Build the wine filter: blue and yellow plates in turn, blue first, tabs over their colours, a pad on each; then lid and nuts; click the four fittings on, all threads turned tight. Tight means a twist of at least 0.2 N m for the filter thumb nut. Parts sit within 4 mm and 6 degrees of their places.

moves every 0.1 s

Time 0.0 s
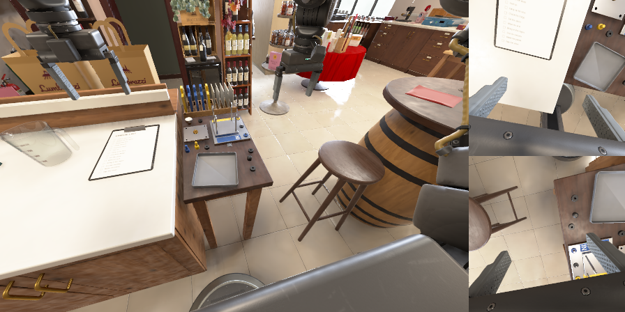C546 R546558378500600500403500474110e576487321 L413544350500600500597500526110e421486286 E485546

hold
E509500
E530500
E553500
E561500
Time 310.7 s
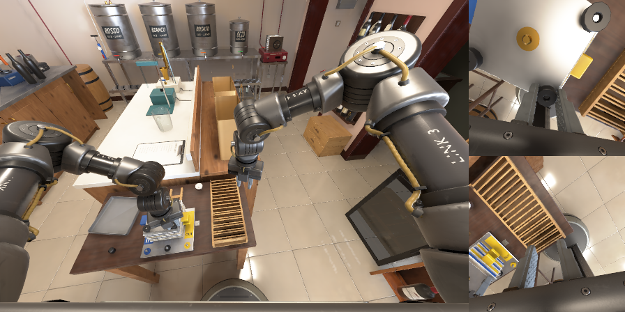C546 R508625335500600500597500475030e560523327 L437664311500600500592500539025e386560317 E500546

L501500500500509500500
hold
L501500500500504500500
hold
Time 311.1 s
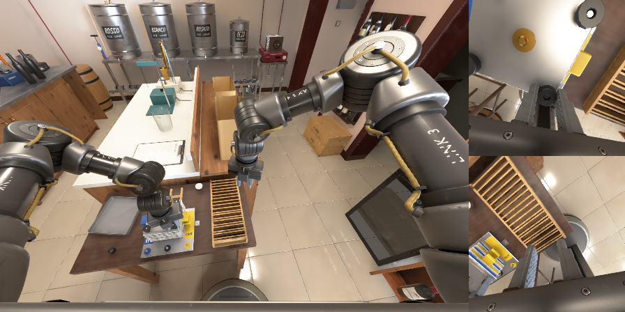C546 R508625335500600500597500475030e560523327 L437664311500600500594500533025e386560317 E500546

hold
L500500500500500500512
L499499500500499500500
L496489504500496500500e495487499
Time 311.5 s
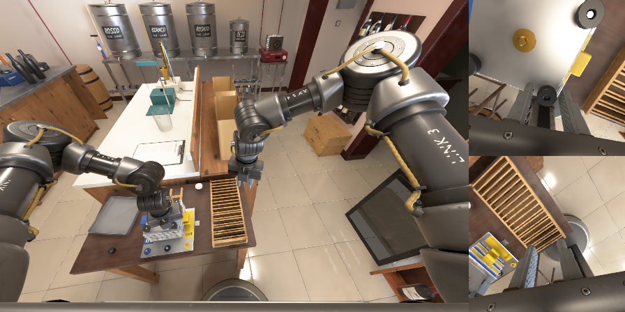C546 R508625335500600500597500475030e560523327 L436663311500600500594500534037e386560317 E500546

L490478511501493500491
L477473525502484501500
L465476537503475502500
L456480546504470503500
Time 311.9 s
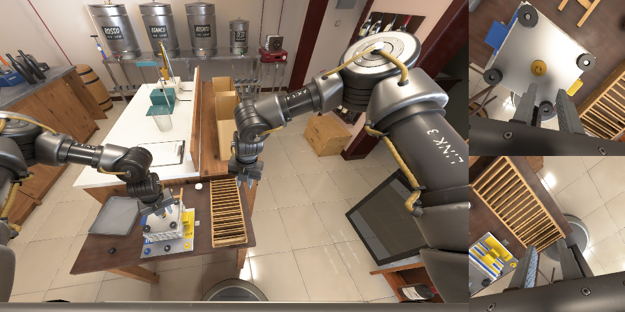C546 R508625335500600500597500475030e560524327 L426654322498600503583500556028e379551313 E500546

L455485548504469503500
L455493549503469503500
L457501547503469504500
L460514543502469504500e505508504
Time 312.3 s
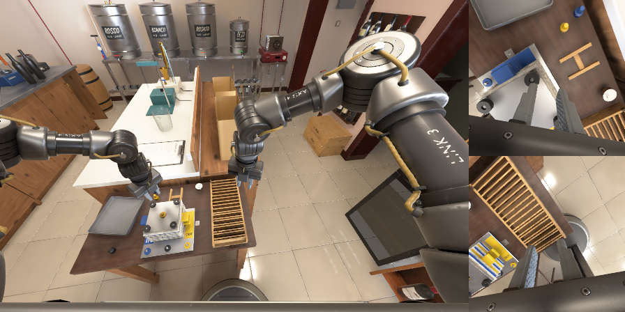C546 R508625335500600500597500475030e560524327 L409652341492600505553500585028e374548309 E500546

L463527539502469505500
L467541534502469505500
L471549530502469505500
L474553526501470504500
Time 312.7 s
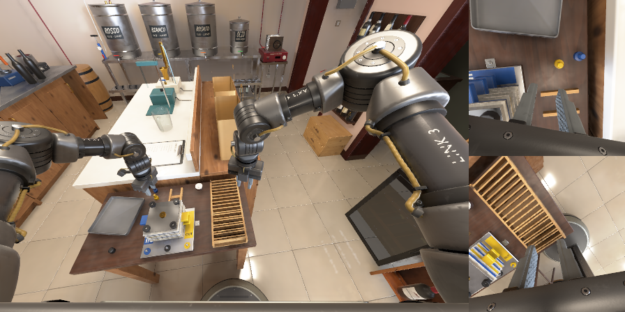C546 R508625335500600500597500475030e560523327 L396667354485599501512501599028e379558313 E500546

L477550524501473504500
L483538518501480504500
L489526512501486503500
L495512505501493502500
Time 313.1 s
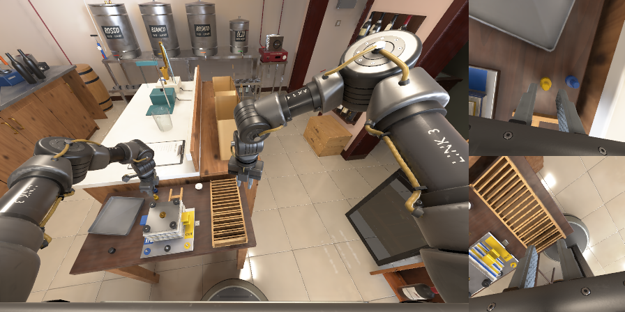C546 R508625335500600500597500475030e560523327 L389681360481598496486501599028e390572317 E500546

L499505501
hold
hold
hold
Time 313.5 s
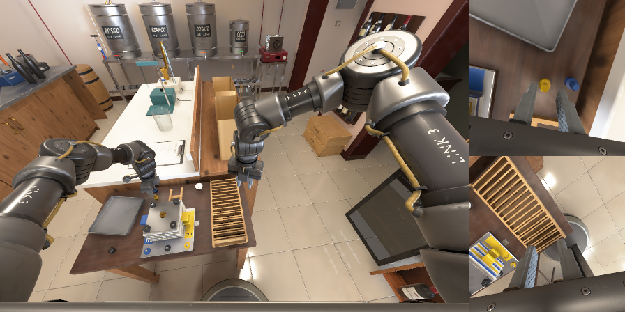C546 R508625335500600500597500475030e560523327 L389681360480598497485500599028e391573318 E500546

hold
L500506500
L500513499
L501518498
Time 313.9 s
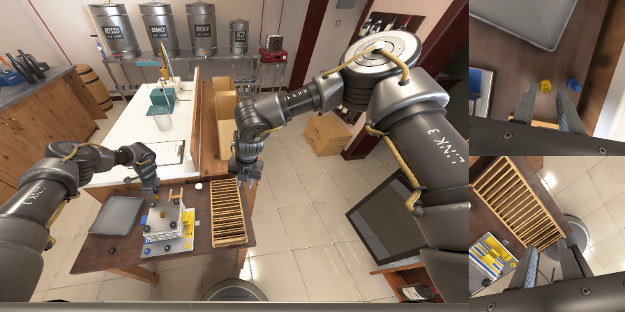C546 R508625335500600500597500475030e560523327 L389685360480598497486500599028e392575318 E500546

L500519499
L500518500
L501516500
L501511500
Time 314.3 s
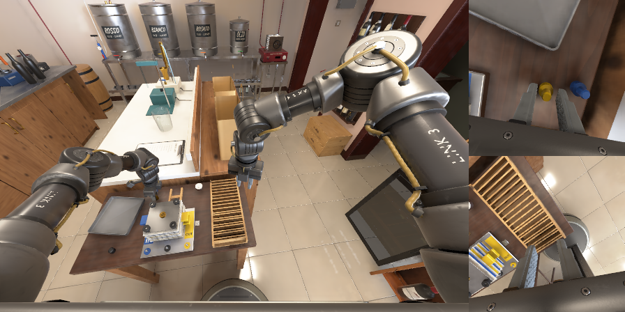C546 R508625335500600500597500475030e560523327 L389691360480598497486500599028e396581317 E500546

L500507500
hold
hold
hold
L500500500500500500472
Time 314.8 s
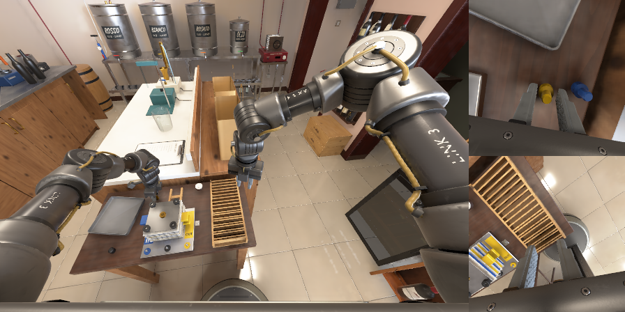C546 R508625335500600500597500475030e560523327 L389693360480598497486500599028e397582317 E500546

hold
hold
hold
hold
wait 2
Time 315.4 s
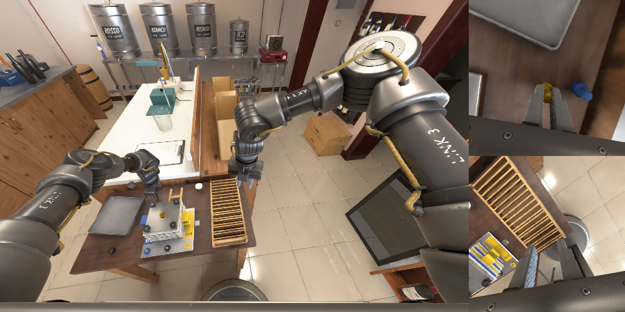C546 R508625335500600500597500475030e560523327 L389692360480598497486500599010e397582317 E500546

hold
L501488499
L502475497500502500500
L509459491501507500500
L517451481500512500500
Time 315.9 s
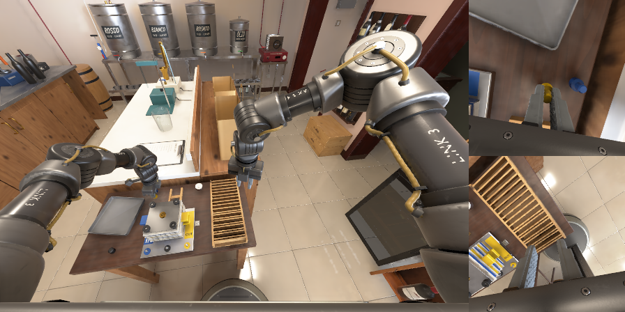C546 R508625334500600500597500475030e560523327 L391684358480598498489500599010e391575316 E500546

L523445476500516500500
L524445474499517500500
L525445474499518500500
L525447474499518500500
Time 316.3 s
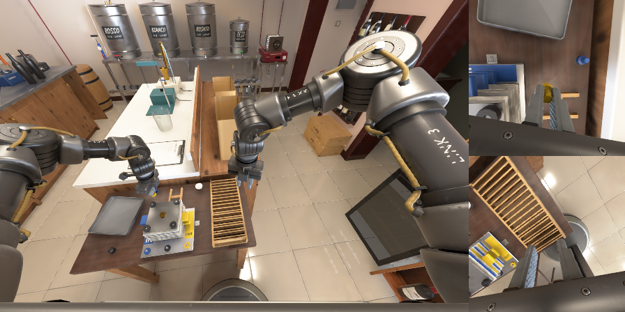C546 R508625335500600500597500475030e560523327 L400663349480598503512499599010e380557313 E500546

Re500500500 L526453472499518500500e492465495
L529460469499517500500
L534471463499517500500
L538482459499518500500
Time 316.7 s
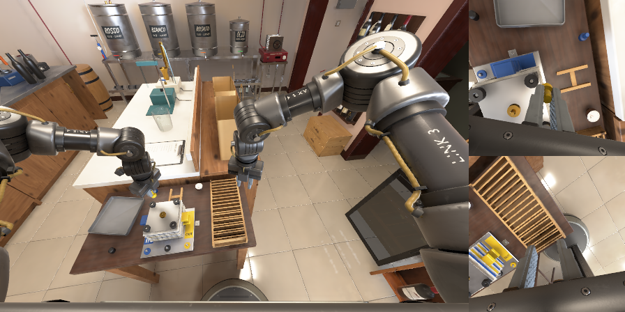C546 R508625335500600500597500475030e560523327 L411647337482598508535499594010e378546312 E500546

L541492456499518500500
L543498454499518500500
L545501453499517500500e543501525
L545501453499517500500e559495529
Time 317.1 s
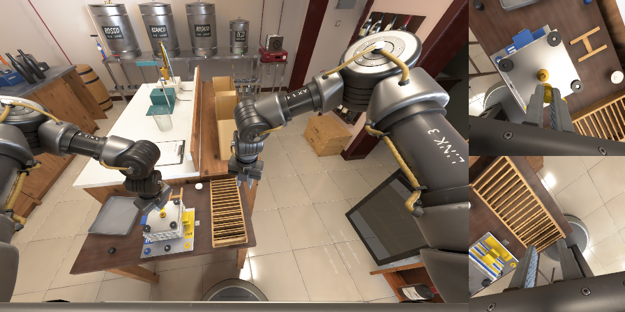C546 R508625335500600500597500475030e560523327 L428645320484598512556499583010e388546318 E500546

L543503455500518500500e569498529
L540507458500518500500e574506525
L531519466499517500500e566518519
L522532476499517500500e548532510
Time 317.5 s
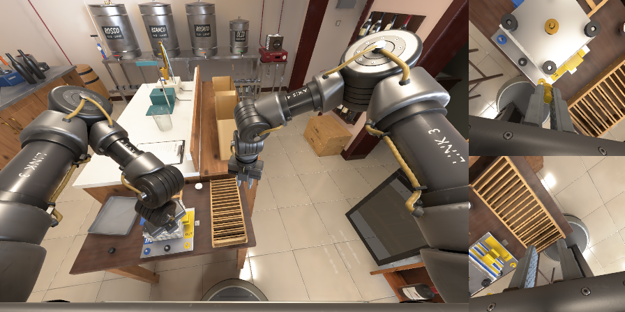C546 R508625335500600500597500475030e560523327 L443648304487598515574500567010e415547329 E500546

L511547488500517500500
L504557495500517500500e489565494
L500560500500517500500e472566486
L500557500500515499500e465562479
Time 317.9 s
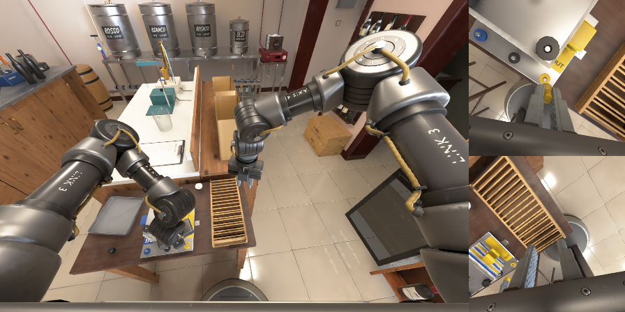C546 R508625335500600500597500475030e560523327 L446669300490598517588501548010e417570327 E500546

L500543500501510499500e469548480
L500528500501505500500e479532485
L500515501e490515492
L501509501e495507497
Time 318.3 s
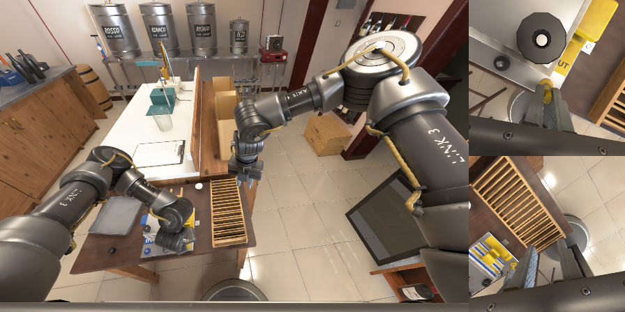C546 R508625335500600500597500475030e560523327 L446682301492598519592500539010e409584321 E500546

hold
hold
hold
hold
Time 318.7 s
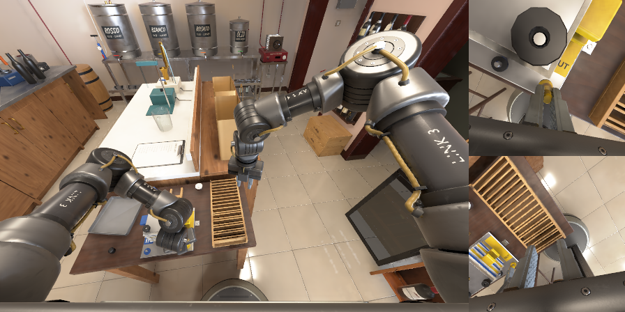C546 R508625335500600500597500475030e560523327 L446683301492598519592500539010e408585321 E500546

hold
L500500500
hold
L499501500
L499502500
L499503499
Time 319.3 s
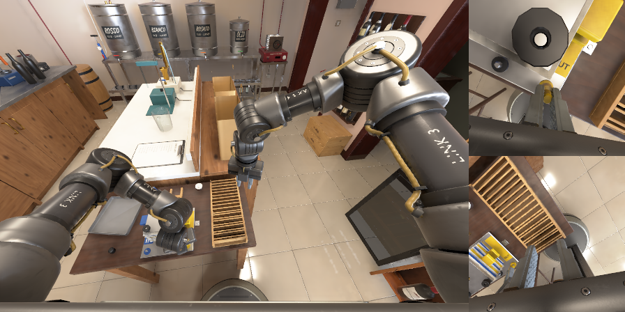C546 R508625335500600500597500475030e560523327 L446683301492598519592500539010e408585320 E500546

L500504499
L500504500
L500503500
L500502500
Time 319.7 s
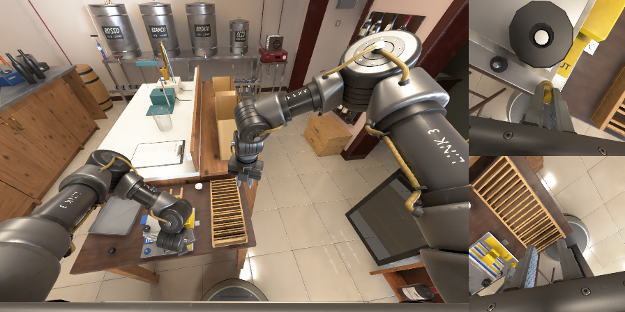C546 R508625335500600500597500475030e560523327 L446685301492598519592500539010e407586320 E500546

L500501500499500500500
L500500500
hold
hold
L500501500
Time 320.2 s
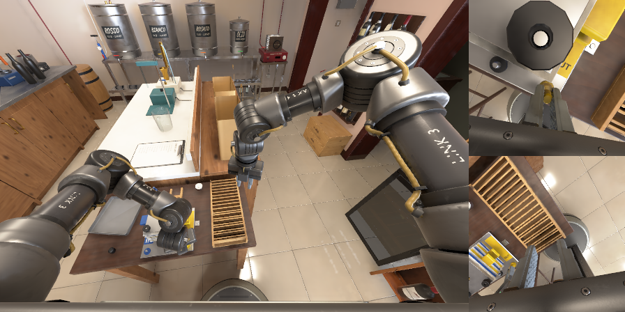C546 R508625335500600500597500475030e560523327 L446685301492598518592500539010e407586320 E500546

L500502500
L500505499
L500507499
L500508500
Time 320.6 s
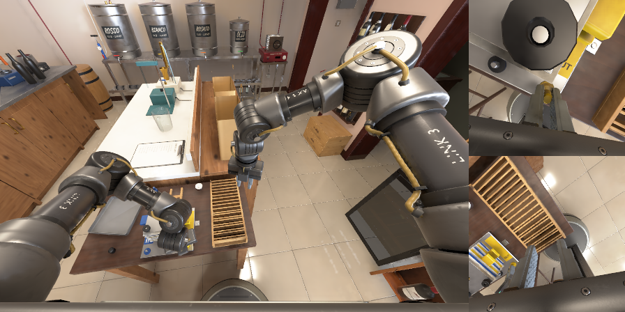C546 R508625335500600500597500475030e560523327 L446686301492598518592500540010e407587319 E500546

L500508500
L500509500500500500500
L500510500
hold
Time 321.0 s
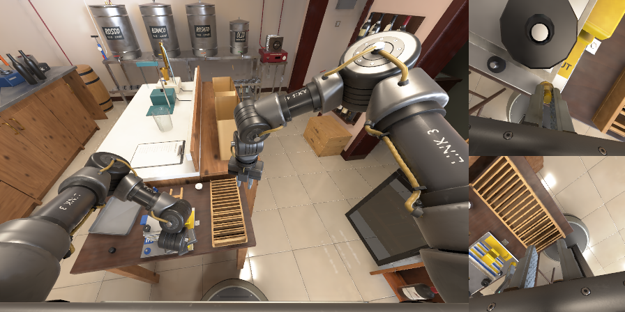C546 R508625335500600500597500475030e560524328 L446687302492598519592500539010e406587320 E500546

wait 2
L500508499
L500504499
L499501499
L500499499
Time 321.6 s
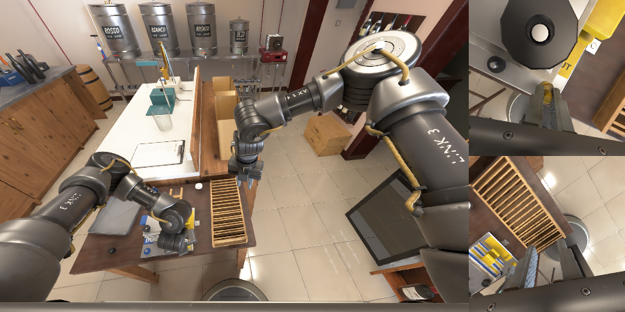C546 R508625335500600500597500475030e560523327 L446686301492598518592500539010e407587319 E500546

L500498499
hold
hold
hold
L500499500500500500513
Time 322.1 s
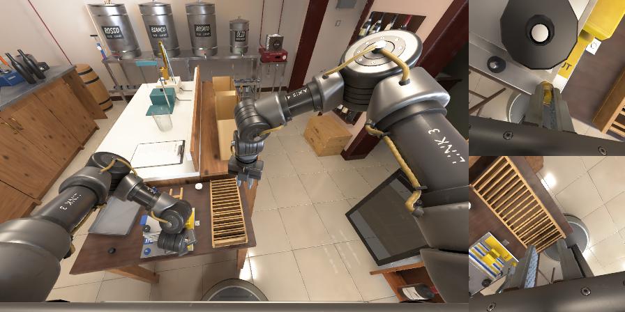C546 R508625335500600500597500475030e560523327 L446686301492598518592500539010e407587319 E500546

L500497500
L500487499
L500474499500498500509
L500457499498487499500
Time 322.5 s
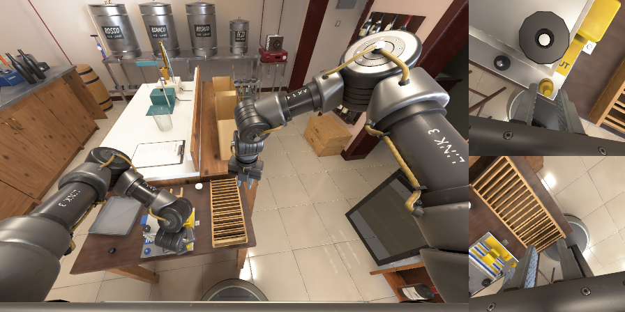C546 R508625335500600500597500475030e560523327 L446680301492598518591500541028e408584321 E500546

L500444500497475498500e511451519
L498437502496466497500e508436517
L494440504496463496500e494431510
L486452513496462495500e467442496
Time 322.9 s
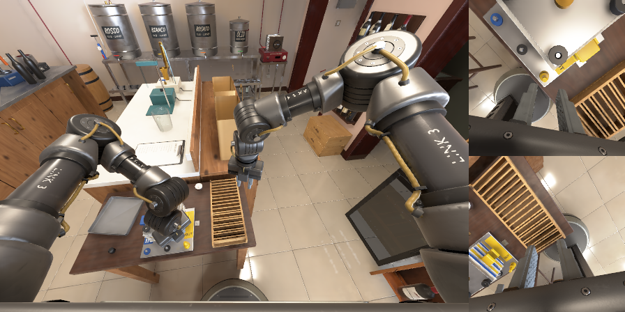C546 R508625335500600500597500475030e560523327 L445656302491599510564498576028e409562327 E500546

Re499497499 L477466524497461495500e445457484
L466483537498462494500e431475472
L459492547499462494500e432485466
L456501550499462494500e441495465
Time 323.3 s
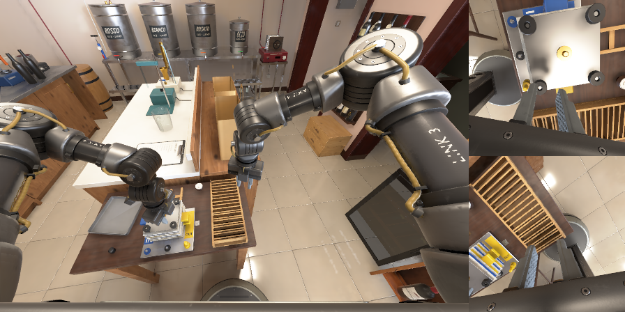C546 R508625335500600500597500475030e560523327 L432650317495600503518497598028e386550318 E500546

L457500552500462494500e453496468
L457500552500462494500
L457500552501462494500
L458504551501463494500
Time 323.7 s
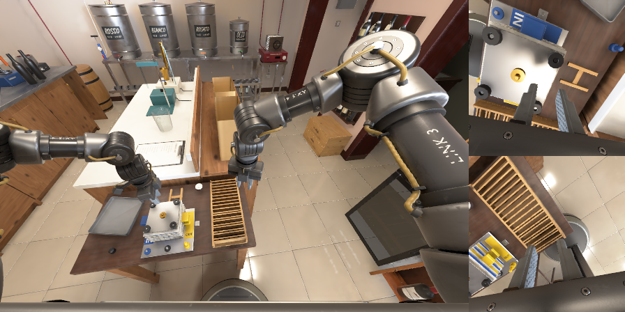C546 R508626335500600500597500475030e559523327 L414651337502600502467498594028e371550306 E500546

L458510549502463494500
L461522547503462495500
L464532543504462496500
L468541541505463497500
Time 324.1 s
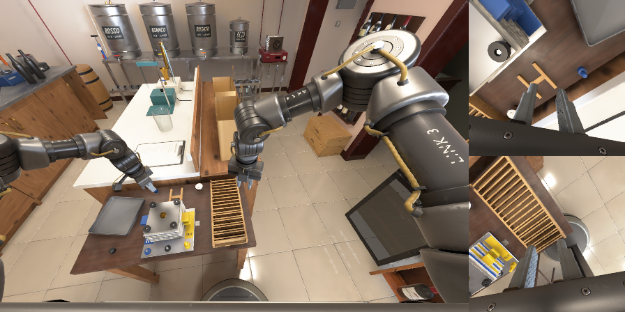C546 R508626335500600500597500475030e560523327 L399660355507599508424500565028e368557304 E500546

L469545539505463498500
L470547537506464498500
L473545534506466498500
L479535526505473498500
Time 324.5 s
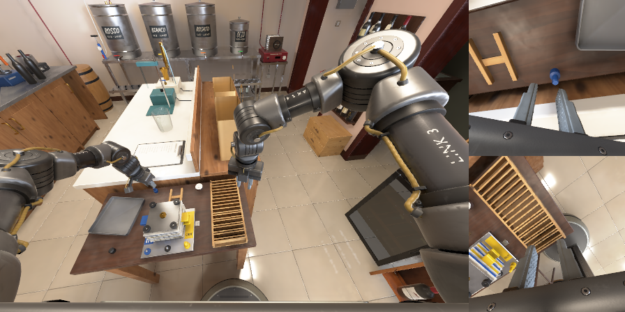C546 R508626335500600500597500475030e560523327 L387677369504598517403500523028e374571306 E500546

L487524518503482499500
L495511509502492500500
hold
L501500500
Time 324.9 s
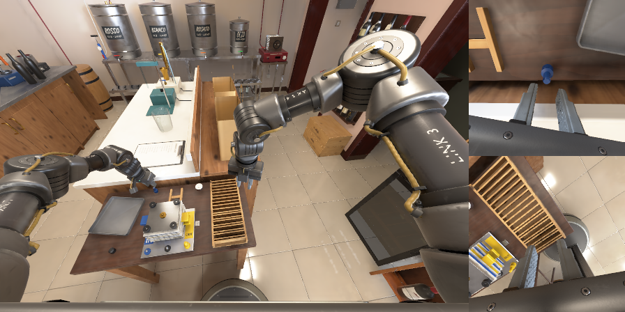C546 R508626335500600500597500475030e560523327 L384682372503598520401500512028e378577308 E500546

L501500499500500500500
hold
L501504500
L501509500
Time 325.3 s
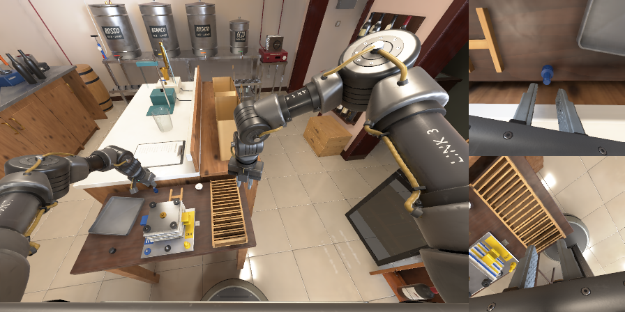C546 R508626335500600500597500475030e560523327 L385683372503598520401500512028e379577308 E500546

L502515500
L501518500
L501519500
L500518500
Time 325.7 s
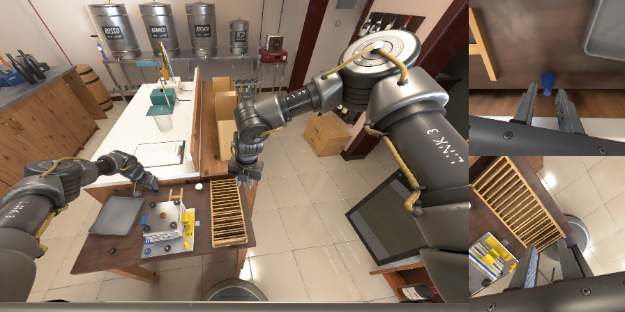C546 R508626335500600500597500475030e560523327 L385689372503598520401501512028e382582309 E500546

L500515500
L500510500
L501505500
L500502499
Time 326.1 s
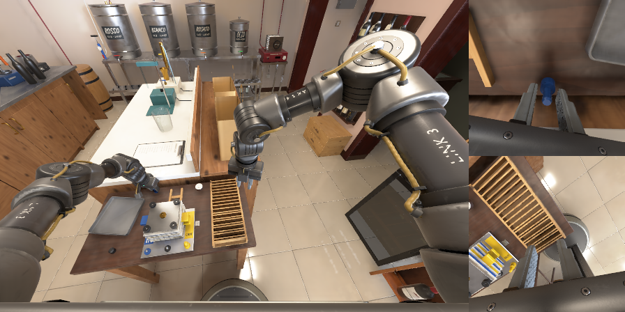C546 R508626335500600500597500475030e560523327 L385693372503598520401500512028e386586309 E500546

hold
hold
hold
L500500500500500500472
hold
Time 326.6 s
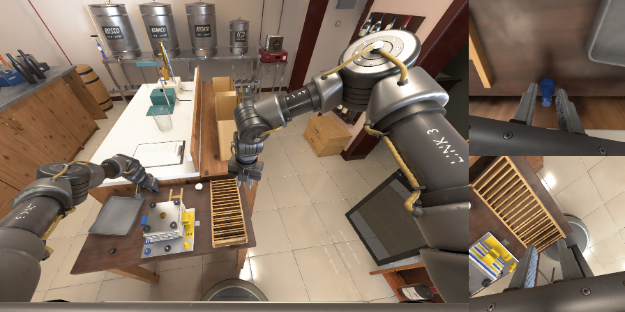C546 R508626335500600500597500475030e560523327 L385693372503598520401500512024e386586309 E500546

hold
hold
L500500500
hold
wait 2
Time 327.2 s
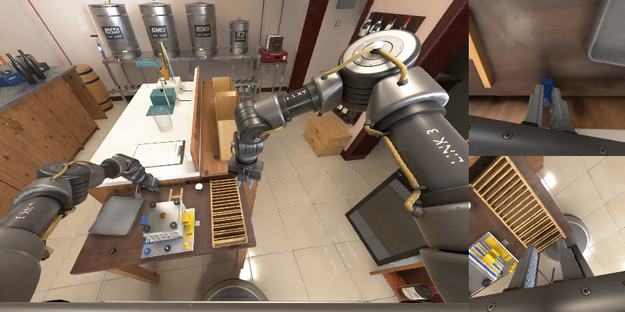C546 R508626335500600500597500475030e560523327 L385693372503598520401500512011e385586309 E500546

L500488499
L501474495500502500500
L504459484500507500500
L508453470500512500500e455457480
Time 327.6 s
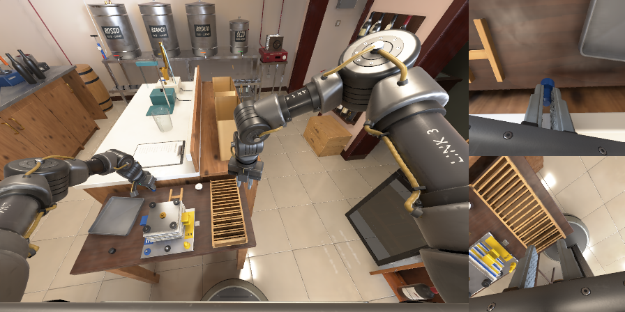C546 R508626334500600500597500475030e560523326 L386683368503598520402500518011e378579306 E500546

L510448461500516500500
L511449456499517499500
L512452455499517499500
L513457454499517500500
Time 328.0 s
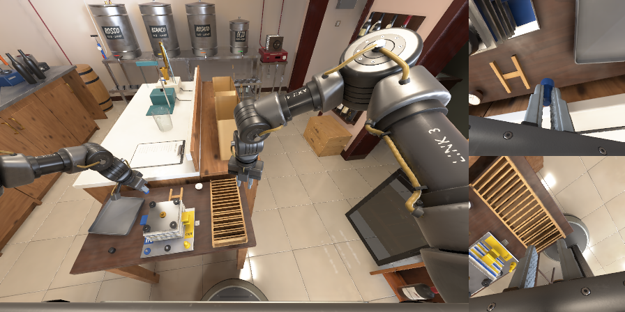C546 R508625335500600500597500475030e560523327 L390663352508598519408500539011e361562295 E500546

L513468450499518500500
L514479445499518500500
L515490439499517499500
L516496436499517499500
